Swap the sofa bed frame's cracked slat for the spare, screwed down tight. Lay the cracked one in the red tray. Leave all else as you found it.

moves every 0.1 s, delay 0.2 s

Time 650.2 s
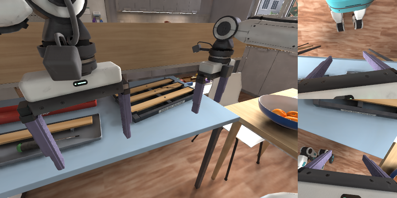C530 R558570356500600500583500555128e609513302 L473559298500600500417500445128e419503247 E466530

hold
R500498500 L500498500
R500492500e500492500 L500492500e500492500
R500484500e500484500 L500484500e500484500
R500478500e500479500 L500478500e500479500
R500474500e499476500 L500474500e501477500
R500475500e499476500 L500475500e501477500
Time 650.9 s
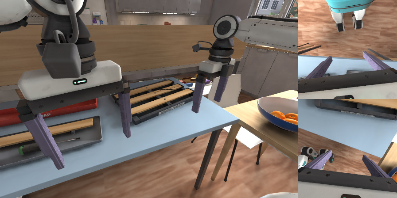C530 R558570356500600500583500555128e608513302 L473559298500600500417500445128e419503247 E466530

R500478500e500478500 L500478500e500478500
R500479500e500479500 L500479500e500479500
R500479500e500479500 L500480500e500479500
R500479500e500479500 L500480500e500479500
R500480500e500479500 L500479500e500479500
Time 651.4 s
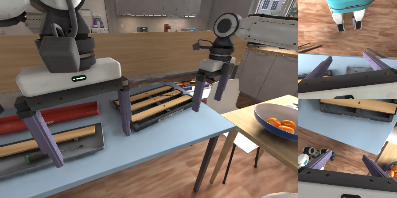C530 R558569356500600500583500555128e608512302 L473558298500600500417500445128e419503247 E466530

R500483500e501481500 L500482500e499480500
R500489500e501485501 L500489500e498484501
R500496500
hold
hold
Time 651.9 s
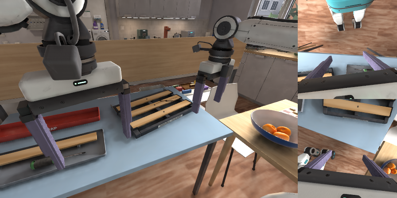C530 R558571356500600500583500555128e609514302 L473560298500600500417500445128e419504247 E466530

hold
hold
B500500499
B500500495
B500500487
B500500478
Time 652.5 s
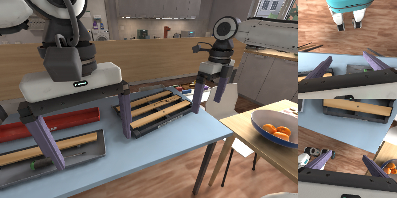C530 R558571356500600500583500555128e609513302 L473560298500600500417500445128e419503247 E466530

R501500500 B500500470
L501499500 B500500463
B500500455
R501500500 L501500500 B500500448
B500500442
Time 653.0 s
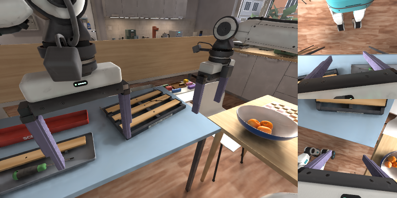C530 R558571356500600500583500555128e611514300 L473560298500600500417500445128e420503249 E466530

R501500499 B500500437
B500500432
B500500428
B500500424
B500500421
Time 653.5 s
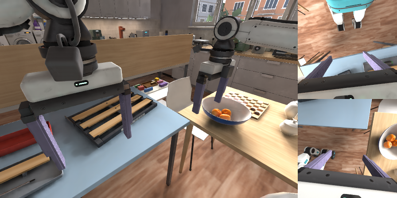C530 R558571356500600500583500555128e612514299 L473560298500600500417500445128e420503250 E466530

B500500419
B500500418
B500500418
B500500419
B500500421
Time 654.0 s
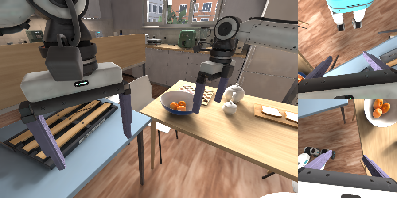C530 R558571356500600500583500555128e612514299 L473560298500600500417500445128e420503250 E466530

B500500423
B500500426
B500500430
B500500435
B500500441
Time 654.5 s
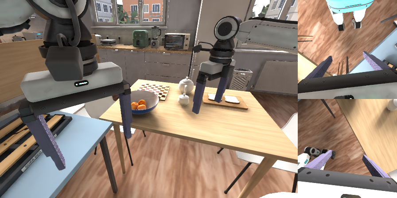C530 R558571356500600500583500555128e611514299 L473560298500600500417500445128e420503249 E466530

B500500447
B500500453
B500500459
R499500500 B500500467
B500500476
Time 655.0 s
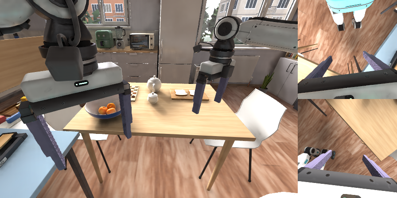C530 R558571356500600500583500555128e610514300 L473560298500600500417500445128e419503248 E466530

L499500500 B500500484
R499500501 B500500492
L499500500 B503500501
B509500511
B518500522
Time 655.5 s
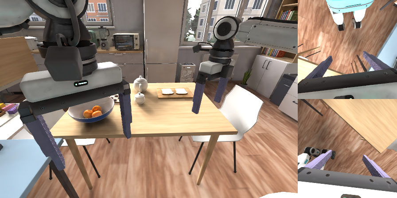C530 R558571356500600500583500555128e608514303 L473560298500600500417500445128e418503247 E466530

R498500501 B528501533
B537502543
R498500501 B545502552
L498500500 B551502560
B556503567
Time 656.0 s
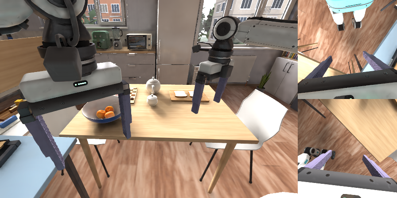C530 R557570356500600500583500555128e605513307 L473560298500600500417500445128e416503247 E466530

R498500500 B560504572
B564505575
B565505577
B565505577
B564505576
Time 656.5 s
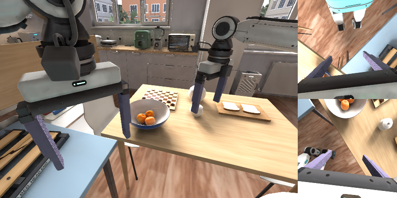C530 R557571356500600500583500555128e603513308 L472559298500600500417500445128e415503247 E466530

B562504573
B558504569
B553503563
B547502556
B540502548
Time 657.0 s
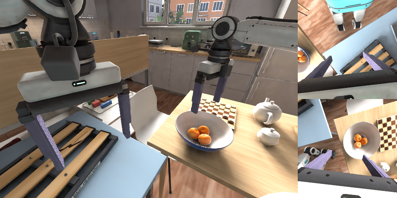C530 R557571356500600500583500555128e604513306 L472560298500600500417500445128e416503246 E466530

R502500500 B531502538
B523501527
B514500516
R502500499 L502500500
hold
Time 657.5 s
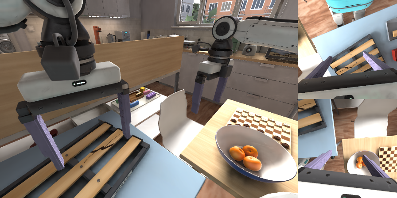C530 R557570356500600500583500555128e608513303 L473560298500600500417500445128e418503247 E466530

hold
hold
hold
R500500500
hold
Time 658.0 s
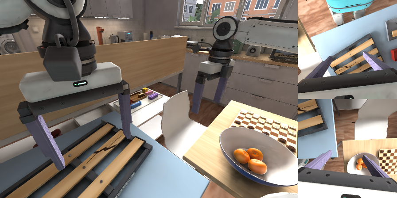C530 R557571356500600500583500555128e609513302 L473560298500600500417500445128e419503247 E466530

hold
E503501
E520507
E549518
E583531
E611542
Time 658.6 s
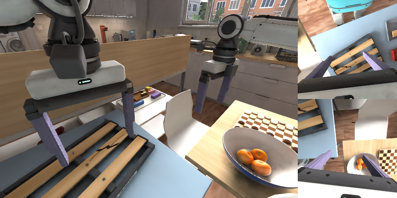C531 R567570352500600500587500549128e614513294 L478559300500600500413500451128e420503253 E471531

E627548
E627547
E611541
E581530
hold
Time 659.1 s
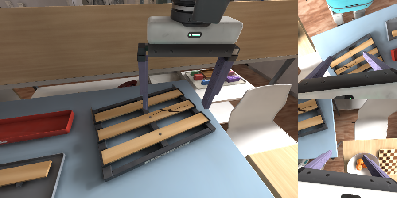C545 R628565290500600500599500488128e631508216 L525554301500600500401500512128e451498297 E507545

hold
hold
hold
hold
hold
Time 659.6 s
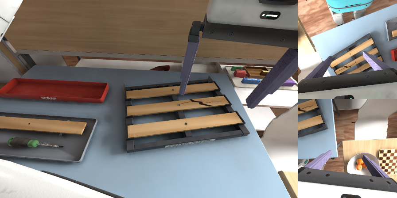C548 R636564270500600500596500472128e628506196 L537553297500600500404500528128e463496305 E516548

hold
L492503500500497500500
L482507500500494500492
L466512500500489500500
L453516501500484500485
L445518501500481500500
L442520501499481500488e443504502
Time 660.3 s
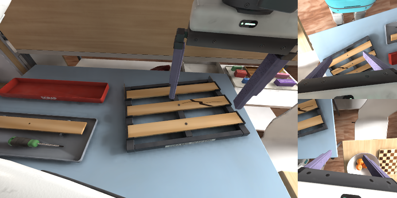C548 R636564270500600500596500472128e628506196 L526557297500600500401500515127e449497309 E516548

L442520500499481501500
L442520500499480501494
L442520501500480501500
L442520501500480501493e442514484
L441520500499480501500
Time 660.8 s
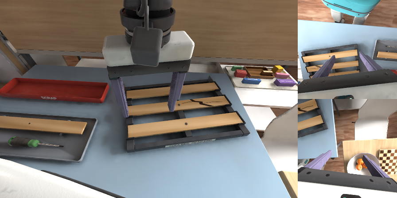C548 R636564270500600500596500472128e628506196 L494568298501600500402501478100e416503307 E516548

L441520501500480501493
L442520501500481501500
L442520501500481501493
L441520501500480501500
L441520502500480501493
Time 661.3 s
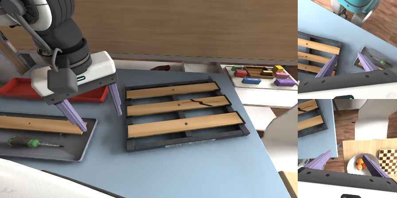C548 R636563270500600500596500472128e628506196 L462579298501600500417501444079e384518291 E516548

L441520502500480502500
L441520501500480502493
L441520501500481501500
L440520502500481501494e490537439
L440520502499480502500e496527446
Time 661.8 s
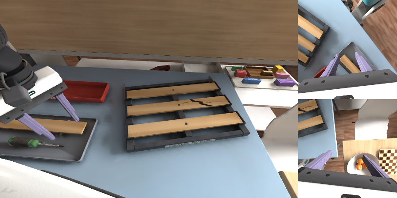C548 R636563270500600500596500472128e628506196 L431590298501600500444501417065e365540258 E516548

L441520502499480502494e498508449
L441520501500481502500e501496454
L445517501500483502497e502494464
L459512502500487501500
L474508502500492501500
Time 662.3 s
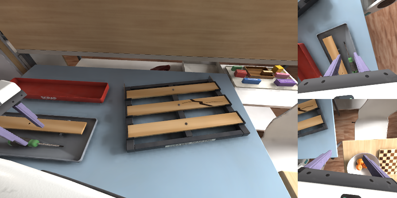C548 R636564270500600500596500472128e628506196 L400601298501600500478500402050e365546231 E516548

L487504502501496502500
L495501501
hold
hold
hold
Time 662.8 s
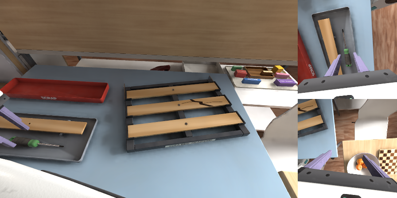C548 R636564270500600500596500472128e628506196 L390604299500600500489500401050e365546228 E516548

hold
R501501500501502501500
R501503500502505501500
R501505500504507502500
R501506501505508503500e502511491
R500507503505510504500
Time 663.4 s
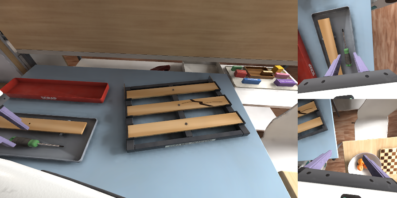C548 R636565270498600503594503466128e629510194 L390604299500600500489500401050e365546228 E516548

R499508505506511504500 L500500500
R497510508507512505500e505523491
R494511511508513507500e504523491
R491511515508514508500e504525494
R487511520508514510500e505530499
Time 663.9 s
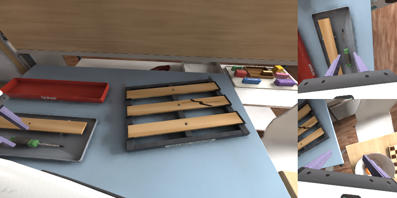C548 R635570274491598517584517448128e630519189 L390604299500600500489500401050e365546228 E516548

R481511524508513511500e505532502
R476509530509512511500e505533509
R469506535509510512500e504534514 Le499499500
R462503539508508513500e504532521
R454498542508505513500e503528528
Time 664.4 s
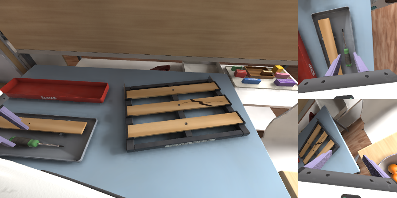C548 R623575288478591536563541434128e633537193 L390604299500600500489500401050e365546228 E516548

R447494543507503513500e501526532
R439490543507501513500e499522539
R433485541506498511500e498514541
R429481535505496510500e496508544
R427478529505495508500e494502544
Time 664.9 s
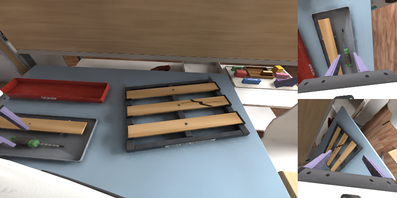C548 R592571311459578547548562438128e633550213 L390604299499600500489500401050e365545228 E516548

R426477523505494507500e492497543
R427477516504494505500e490490543
R430479509503493503500e488487541
R435481503503493502500e486484538
R441484498502494501500e487482532
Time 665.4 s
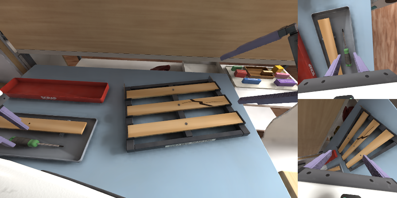C548 R553559322446570547548571448128e628547237 L390604299499600500489500401050e365545228 E516548

R447487495502494500500e487481528
R454490493502495499500e487481524
R462494492501496498500e488482521
R469496492501496498500e489484516
R475498493501497498500e491486512
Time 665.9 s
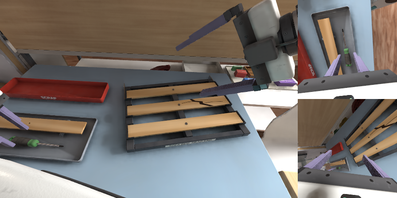C548 R525553320443570543554571455128e621536253 L390604299499600500489500401050e365545228 E516548

R482499494501498499500e493489508
R489499496e496493504
R495499498500499500500e498496502
hold
hold
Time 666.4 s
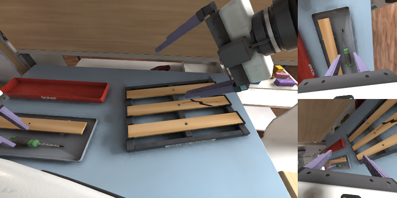C548 R516552317443571542557571458128e617531257 L390604299500600500489500401050e365545228 E516548

L501510501
L501520501500499499500
L501529502e500499500
L502534502e500500504
L502531503500499500500e499501504
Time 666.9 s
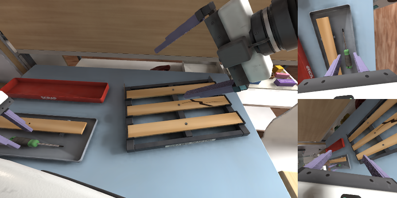C548 R516552317443571542557571458128e617531257 L390612299500600500489500401050e365545228 E516548

L502523502
L501512501
hold
hold
L500500500500500500460
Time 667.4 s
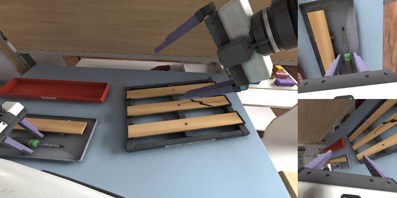C548 R516552317443571542557571458128e617531257 L391622300500600500490500400050e365545230 E516548

L500500500500500500460
L500500500500500500460
L500500500500500500460
L500500500500500500473
hold
hold
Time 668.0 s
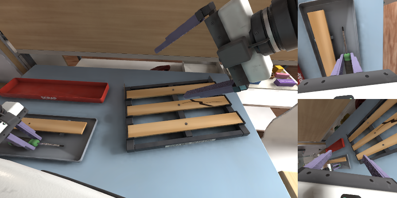C548 R516552317443571542557571458128e617531257 L391622300500600500490500400027e365545230 E516548

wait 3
L500491500
L500481500
L501470500e501503500
L503462501499498499500
L510463503498493498500
L518470505497487497500
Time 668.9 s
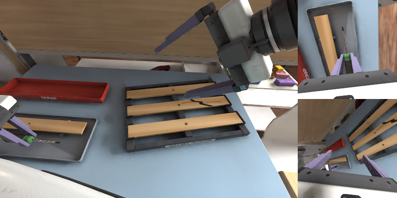C548 R516552317443571542557571458128e617531257 L392610300501600500492500400027e365545230 E516548

L530478508496480496500
L539485511494473495500
L544489512492470494500
L546490513491469494500
L546490513490468495500
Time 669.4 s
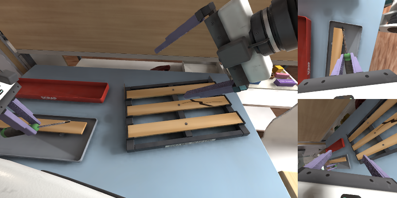C548 R516552317443571542557571458128e617531257 L409598305510599492531489406027e364541246 E516548

L546489512490468496500
L546489513489468496500
L546490513488469497500
L546490513487469498500
L546489513486469498500
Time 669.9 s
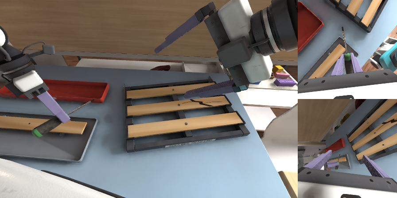C548 R516552317443571542557571458128e617531257 L434593312525595482577469444027e368536268 E516548

L545489513485470499500e517489532
L545489512484471500500e519486532
L546488513483471500500
L546489513482471501500
L545489513481472502500
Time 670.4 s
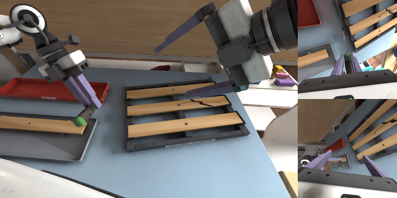C548 R516552317443571542557571458128e617531257 L460587319538588472592461504027e378529287 E516548

L545489513481473502500
L545489513481474503500
R500500500500500500460 L545489512480474503500
R500500500500500500460 L544489512479476504500
R500500500500499500460 L540490512480478504500
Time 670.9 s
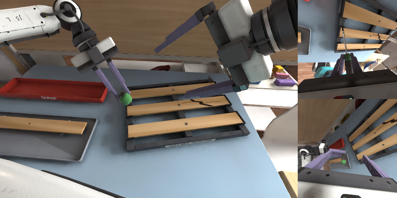C548 R516552317443571542557571458128e617531257 L485581326550578463577479560027e393526302 E516548

R500500500500499500460 L530492509485484503500
R500500500500500500460 L518495505491490501500
R499500500500500500467 L508497502496495500500
hold
R500500500 L500500500500500500500
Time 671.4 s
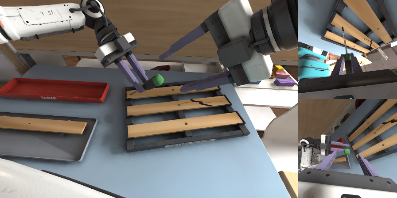C548 R516552317443571541557571458067e617531257 L499577330557571459559500581027e403525309 E516548

hold
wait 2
R495507504
R488515508500500499500
R481523513
R478528517
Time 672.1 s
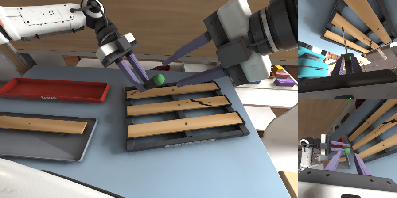C548 R514554319443571541557570458055e615532260 L499577330557571459559500581027e403525309 E516548

R478529517
R479526515500500500500
R483521512
R488516509
R494508505
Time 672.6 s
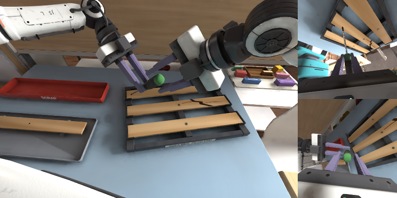C548 R503568327443572541558570458055e606538268 L499577330557571459559500581027e403525309 E516548

R498503501
hold
R500500500500500500460
R500499500500500500460
R500499500500500500460
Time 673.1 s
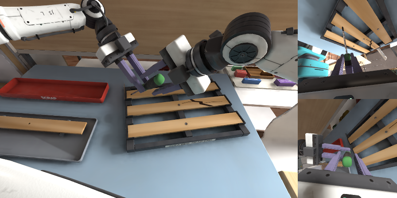C548 R500572329443572541558570458055e605540269 L499577330557571459559500581027e403525309 E516548

hold
hold
R500500500500500500464
hold
hold
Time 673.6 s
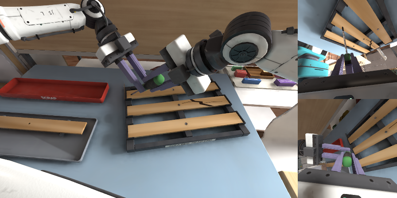C548 R501572329444572541558570458030e605539269 L499577330557571459559500581027e403525309 E516548

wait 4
L500500499500500500519
hold
hold
L501500500
hold
hold
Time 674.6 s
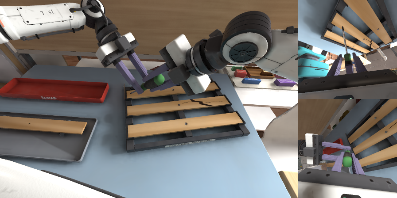C548 R501572329444572541558570458029e605540269 L499577330557571459559500581046e403525309 E516548

L495494503
L487485509
L482478514
L480476515e498490497
R502500501498502500500 L485481511e499492498
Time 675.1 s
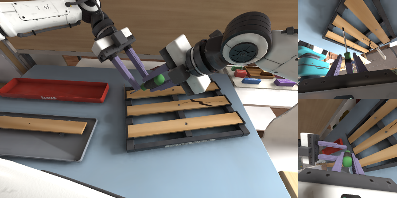C548 R501572329444572541558570458029e605540269 L494572333557571459559500581046e402524308 E516548

R506500502494505499500 L493491504e500496499
R512500505488511499500e496487504
R520499509480519498500
R527498512475526497500 L502505500502501500500
R531498513473532495500 L503512501506503501500
